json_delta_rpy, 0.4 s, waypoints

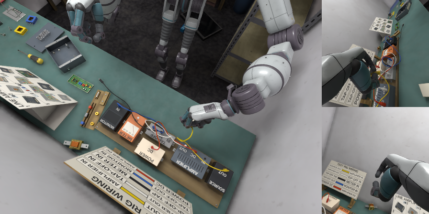R 683 -99 1234, 61 30 -73, 78 -5 63, 5, tips 24 40 133, 26 77 135, 9 54 93. L 746 315 985, 43 -7 -90, -37 90 -25, 0, tips 25 -44 133, 28 -70 135, 9 -56 79. Base. Camera 932 239 1650, -31 -11 -94, -40 92 3

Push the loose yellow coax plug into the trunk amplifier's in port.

{"right": {"position": {"x": 0.2, "y": -0.1, "z": -0.4}, "thumb": {"thumb_x": 0.0, "thumb_y": 0.1, "thumb_z": 0.0}, "index": {"index_x": -0.1, "index_y": 0.5, "index_z": -0.1}, "middle": {"middle_x": 0.0, "middle_y": 0.2, "middle_z": -0.7}}, "left": {"position": {"x": 33.7, "y": 92.4, "z": -8.0}, "rotation": {"roll": 17.4, "pitch": -14.5, "yaw": -20.4}, "thumb": {"thumb_x": 0.9, "thumb_y": -5.0, "thumb_z": -1.9}, "index": {"index_x": 0.8, "index_y": 5.1, "index_z": -3.0}, "middle": {"middle_x": 0.0, "middle_y": -0.1, "middle_z": 0.0}}}
